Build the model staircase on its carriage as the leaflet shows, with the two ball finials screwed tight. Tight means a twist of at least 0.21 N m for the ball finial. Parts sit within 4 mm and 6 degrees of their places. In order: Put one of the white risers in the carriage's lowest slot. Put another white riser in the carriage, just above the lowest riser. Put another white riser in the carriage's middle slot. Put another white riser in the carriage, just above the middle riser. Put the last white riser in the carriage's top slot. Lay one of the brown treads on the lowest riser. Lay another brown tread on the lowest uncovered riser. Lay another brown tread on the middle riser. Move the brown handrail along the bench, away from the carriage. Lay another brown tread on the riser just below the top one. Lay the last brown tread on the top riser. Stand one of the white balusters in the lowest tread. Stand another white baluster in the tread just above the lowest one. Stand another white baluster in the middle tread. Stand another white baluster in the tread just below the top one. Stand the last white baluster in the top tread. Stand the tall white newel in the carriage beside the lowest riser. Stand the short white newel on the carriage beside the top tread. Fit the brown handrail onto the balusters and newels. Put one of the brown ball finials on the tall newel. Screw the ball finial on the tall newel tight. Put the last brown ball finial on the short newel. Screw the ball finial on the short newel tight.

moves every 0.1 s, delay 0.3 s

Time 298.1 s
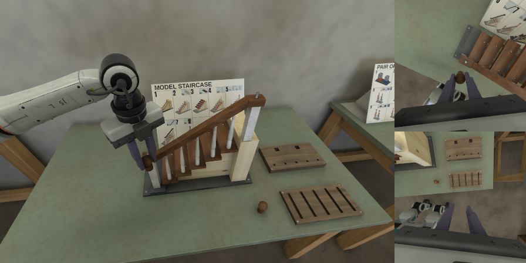C543 R603569300500600500599500489038e635522235 L464599330500600500569500572029e398547297 E506543

L497505509501490500500
L499508503
hold
hold
hold
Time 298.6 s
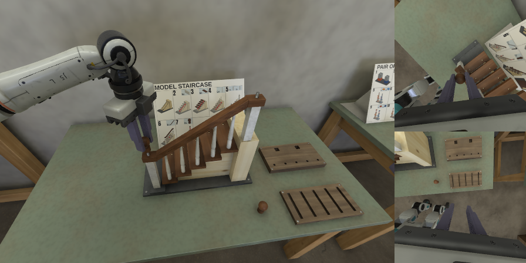C543 R603569300500600500599500489038e635522235 L462594340500600500539500592029e401540299 E506543

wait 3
L500502500
L500504500499500500500
L500505500
L500504500
L500503500
L500503500
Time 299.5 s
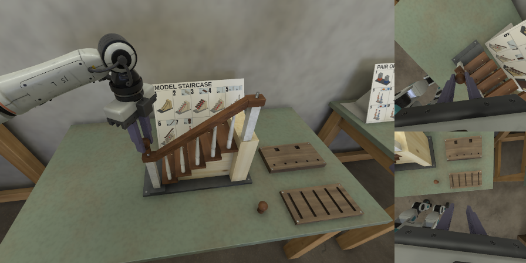C543 R603569300500600500599500489038e635522235 L462595340500600500539500592029e401541299 E506543

hold
hold
hold
L500501500
L500503500
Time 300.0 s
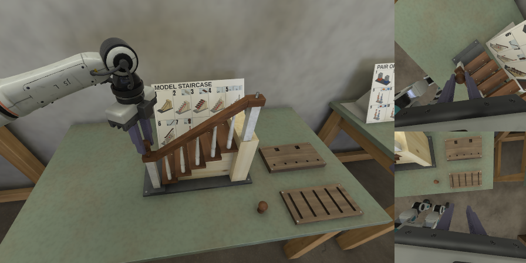C543 R603569300500600500599500489038e635522235 L462597340500600499539500592029e401541299 E506543

L500504500
L500504500
L500503500
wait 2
L500500500
hold
